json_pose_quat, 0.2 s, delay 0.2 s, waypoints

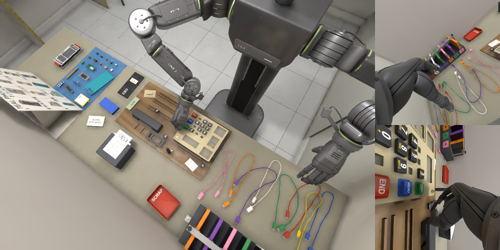R 489 -149 894, 38 -43 -82, 77 64 2, 9, tips 15 24 90, 15 53 92, 5 38 55, -9 35 48, -18 35 44. L 423 333 1130, 0 0 -100, -100 0 0, 81, tips 13 10 103, 18 -89 104, 3 -90 105, -11 -90 102, -24 -88 86. Base. Camera 711 111 1738, -28 -23 -93, -58 81 -3
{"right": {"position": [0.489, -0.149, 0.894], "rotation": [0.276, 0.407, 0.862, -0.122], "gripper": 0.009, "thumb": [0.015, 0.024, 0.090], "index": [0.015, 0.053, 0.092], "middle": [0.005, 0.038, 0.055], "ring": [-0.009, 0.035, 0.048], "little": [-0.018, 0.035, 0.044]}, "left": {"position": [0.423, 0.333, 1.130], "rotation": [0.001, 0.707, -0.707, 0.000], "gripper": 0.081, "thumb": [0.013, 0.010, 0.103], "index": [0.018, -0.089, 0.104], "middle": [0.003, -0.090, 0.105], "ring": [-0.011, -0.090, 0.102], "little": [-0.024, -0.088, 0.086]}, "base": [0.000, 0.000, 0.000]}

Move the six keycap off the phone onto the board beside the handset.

{"right": {"position": [0.499, -0.195, 0.863], "rotation": [0.477, 0.227, 0.840, -0.124], "gripper": 0.000, "thumb": [0.015, 0.027, 0.089], "index": [0.016, 0.048, 0.090], "ring": [-0.009, 0.034, 0.048], "little": [-0.018, 0.034, 0.044]}, "left": {"position": [0.424, 0.332, 1.129]}, "base": [-0.001, -0.001, 0.000]}
